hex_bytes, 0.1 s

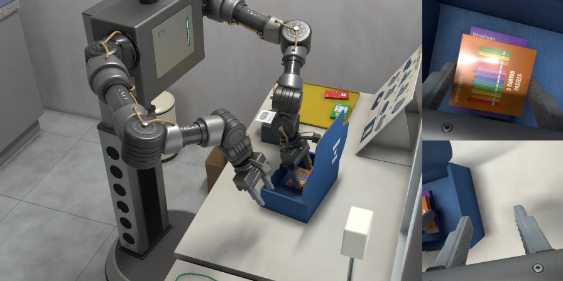R 108 1107 1233, 42 91 3, -51 26 -82, 50. L 251 1211 1427, 32 93 -20, -53 0 -85, 85. Base. Camera 1252, -3 59 80, 100 4 0

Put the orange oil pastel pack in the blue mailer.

8008008008008008008AB7F6804806800800800444800800800
